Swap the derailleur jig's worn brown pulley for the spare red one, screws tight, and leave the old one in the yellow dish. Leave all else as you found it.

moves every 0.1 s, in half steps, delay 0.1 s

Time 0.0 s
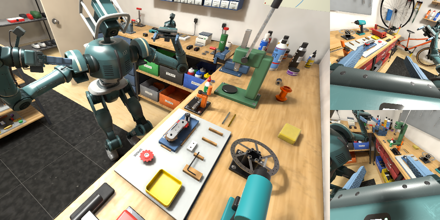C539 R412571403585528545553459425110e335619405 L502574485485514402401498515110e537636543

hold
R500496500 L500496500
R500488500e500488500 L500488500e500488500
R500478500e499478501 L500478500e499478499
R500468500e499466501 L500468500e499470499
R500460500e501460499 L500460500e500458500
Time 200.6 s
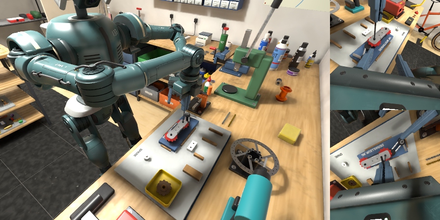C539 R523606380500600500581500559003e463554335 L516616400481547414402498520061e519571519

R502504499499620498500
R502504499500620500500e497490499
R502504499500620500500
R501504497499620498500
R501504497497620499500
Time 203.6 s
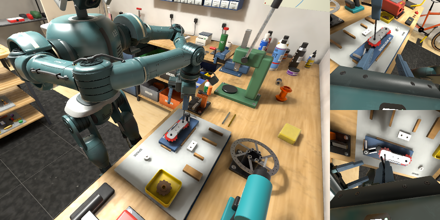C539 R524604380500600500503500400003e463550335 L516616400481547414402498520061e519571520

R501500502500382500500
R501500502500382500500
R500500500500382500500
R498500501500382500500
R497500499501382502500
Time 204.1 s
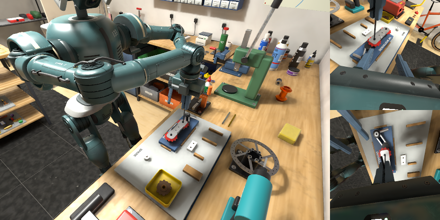C539 R524605380500600500591499458003e463552335 L516616400481547414402498520061e519571520

R500500500499380503500
R500500500498382501500
R500500500500382500500
R499500498500382500500
R500502500500382500500
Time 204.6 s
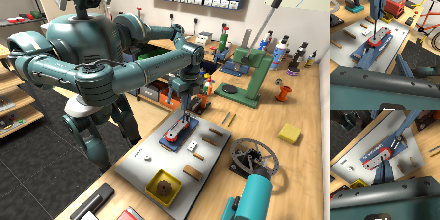C539 R523604380500600500578500563003e463553335 L516616400481547414402498520061e519571520

R500500500500382500500
R500500500498382501500
R500500500498390501500
R500504500501432502500
R500508500500476500500
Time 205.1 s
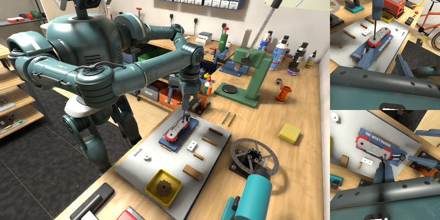C539 R523605380500600500485500599003e463554335 L516616400481547414402498520061e519571520

R500510500
R500508500
R500506500
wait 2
R502504499500550500500
R502504499500600500500
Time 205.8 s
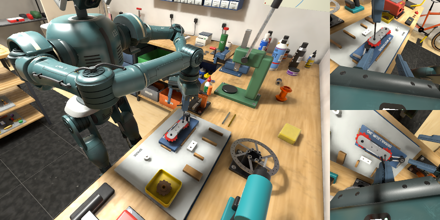C539 R523606380500600499481501598003e463555335 L516616400481547414402498520061e519571520

R500504500500618500500
R500504500500618500500
R502504499502618499500
R502504499499620498500
R502504499499620498500
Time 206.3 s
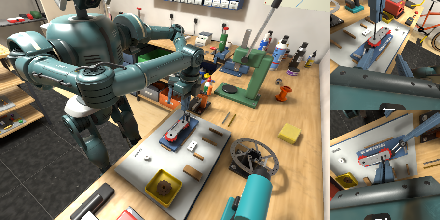C539 R523606380500600500573500568003e463555335 L516616400481547414402498520061e519571520

R502504499499620498500
R501504497500620500500
R501504497500620500500e500492500
R501504497499620498500
R501504497499620498500
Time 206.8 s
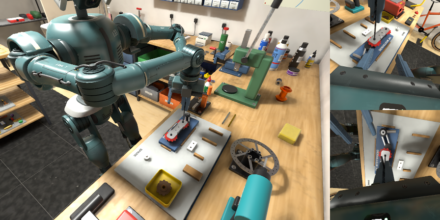C539 R524606380500600500593500464003e463553335 L516616400481547414402498520061e519571520

R501504497500620500500
R501504497498620501500
R499504498498620501500
R499504498497620499500
R499504498500620500500
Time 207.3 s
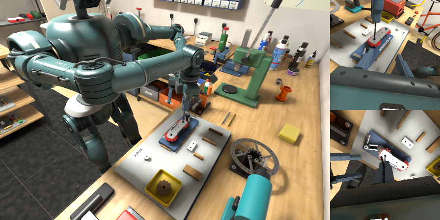C539 R524606380500600500509500400003e463552335 L516616400481547414402498520061e519571520

R499504498500620500500
R499504498500620500500
R500504500500618500500
R500504500500618500500
R500504500500620500500e501486504
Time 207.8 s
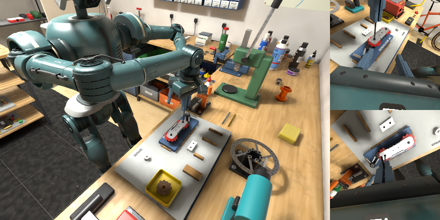C539 R524606380501600500415501447003e463550335 L516616400481547414402498520061e519571519

R500504500500620500500
R500502500500612500500
R500496500500570500500
R500490500500518500500
R500488500500456500500
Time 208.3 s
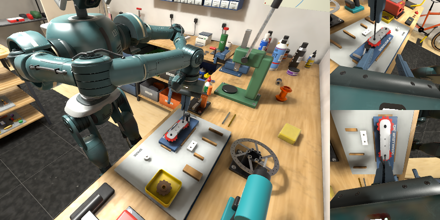C539 R523606380500600499408500540003e463547335 L516616400481547414402498520061e519571520

R500494500500406500500
R502500499501386502500
R502500499498384501500
R500500500500382500500
R498500501500380500500
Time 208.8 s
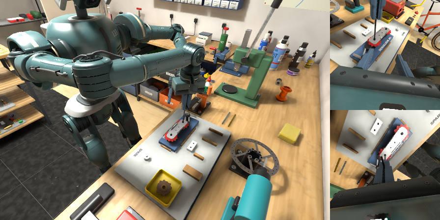C539 R524605379500600500407500464003e463548335 L516616400481547414402498520061e519571520

R500502500500382500500
R500500500500382500500
R500500500498382501500
R500500500498382501500
R501500502500382500500
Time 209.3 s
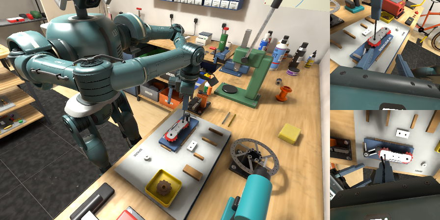C539 R524605380500600499492499400003e463550335 L516616400481547414402498520061e519571520

R500500500500382500500
R500500500500382500500
R500500500501382502500
R498500501499382503500
R498502501498382501500
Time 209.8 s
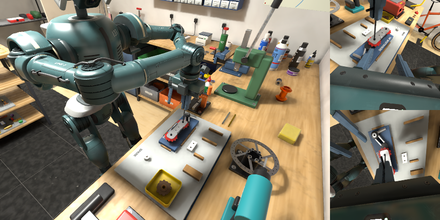C539 R524605380500600500586500448003e463552335 L516616400481547414402498520061e519571520

R500500500500382500500
R500500500500382500500
R500500500500382500500
R500500500500382500500
R500500500499382503500
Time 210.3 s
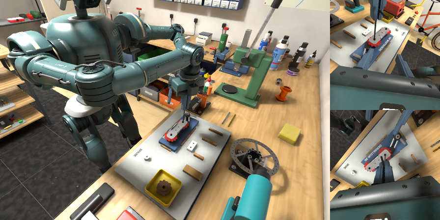C539 R523605380500600500584500554003e463553335 L516616400481547414402498520061e519571520

R499500498499382503500
R500500500500382500500
R500500500500390500500
R500504500500432500500
R500508500500476500500
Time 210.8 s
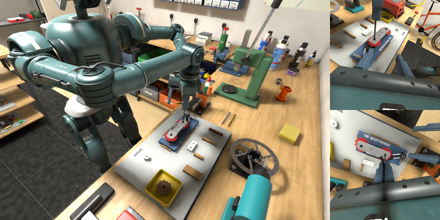C539 R523605380500600500491500600003e463554335 L516616400481547414402498520061e519571520

R500510500
R500508500
R500506500
hold
hold
R500504500500550500500
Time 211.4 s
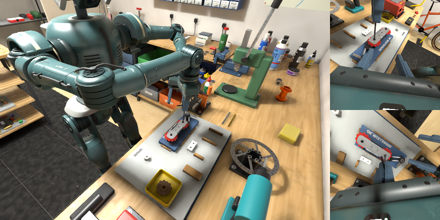C539 R523606380500600500481500598003e463555334 L516616400481547414402498520061e519571520

R500504500500600500500
R500504500500616500500
R500504500500618500500
R502504499500620500500
R502504499500620500500
